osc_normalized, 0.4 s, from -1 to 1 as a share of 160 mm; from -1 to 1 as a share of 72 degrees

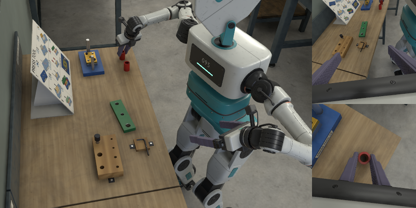R 181 -604 43, 2 -42 -91, -100 -4 0, 31. L 361 278 320, 9 -82 -57, -100 -5 -7, 128. Base. Camera 1033 856 1220, -45 -59 -68, -83 56 6

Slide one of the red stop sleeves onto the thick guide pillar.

[0.039, -0.028, 0.118, 0.000, 0.000, 0.014, 1.00, 0.000, 0.000, 0.000, 0.000, 0.000, 0.000, -1.00, 0.000, 0.000, 0.000]
